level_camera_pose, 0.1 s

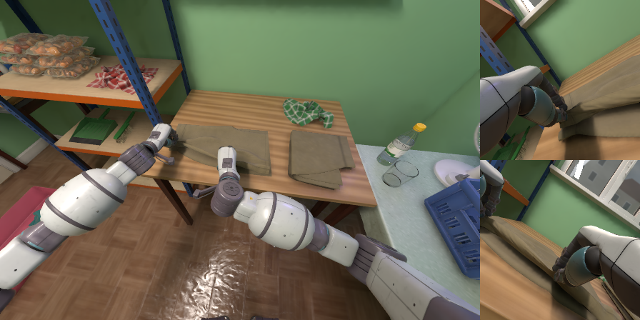R -51 567 448, 2 80 60, 4 -60 80, 0, tips 20 49 154, 31 65 156, 5 60 153. L -311 567 569, 1 84 54, -3 54 -84, 0, tips 23 -49 154, 31 -68 156, 5 -60 153. Base. Head 0 52. Camera 1386, 0 78 62, 100 0 0
R487642362502580560504440580000t500500500i500500500m500500500 L422642392501584554497554416000t500500500i500500500m500500500 B500500500 E500500

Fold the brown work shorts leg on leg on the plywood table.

R487642361502576565503435576000t506539482i497471486m501491495 L422642392502578562497562422000t503460481i497528487m502510495
